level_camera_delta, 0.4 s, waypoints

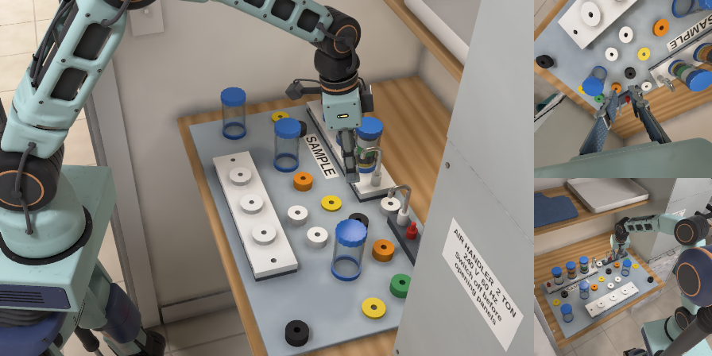R 161 782 873, 20 98 -2, 6 1 100, 26. Base. Camera 989, 0 68 73, 100 -1 0

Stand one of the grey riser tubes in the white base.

R644560445499500483500 B500500500
